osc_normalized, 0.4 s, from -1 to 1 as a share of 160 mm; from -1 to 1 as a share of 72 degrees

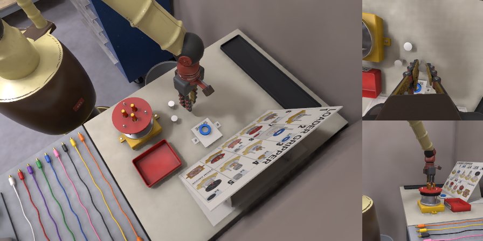R 661 167 56, 0 -1 -100, 27 96 -1, 22. Base. Camera 851 -189 784, -23 35 -91, 89 45 -5

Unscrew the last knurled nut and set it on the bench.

[-0.002, 0.001, -0.131, 0.003, 0.000, 0.003, 1.00, 0.000, 0.000, 0.000]
